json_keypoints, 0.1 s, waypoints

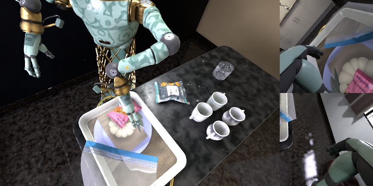R 390 -136 237, 0 0 -100, 100 0 0, 81, tips 13 -10 103, 18 89 104, 3 90 105. L 457 203 103, -1 0 -100, -66 -75 1, 81, tips 12 21 98, 18 -99 98, 4 -100 99. Camera 694 272 640, -55 -6 -83, -20 98 6
{"right": {"points": [390.0, -135.5, 356.6, 339.4, -135.6, 236.8, 440.0, -135.7, 236.5], "thumb": [12.6, -10.3, 103.3], "index": [17.8, 89.0, 104.3], "middle": [3.4, 89.6, 105.3]}, "left": {"points": [458.5, 203.7, 223.1, 423.5, 165.6, 103.7, 490.0, 241.1, 102.5], "thumb": [12.5, 20.9, 97.6], "index": [17.7, -99.1, 98.0], "middle": [3.6, -99.8, 99.3]}}

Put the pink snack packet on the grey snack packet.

{"right": {"points": [389.6, -135.6, 356.8, 339.1, -135.7, 236.9, 439.7, -135.7, 236.7]}, "left": {"points": [414.1, 178.8, 222.0, 385.4, 136.9, 102.2, 442.2, 220.0, 101.8], "thumb": [12.1, 20.2, 97.5], "middle": [3.6, -99.8, 99.2]}}
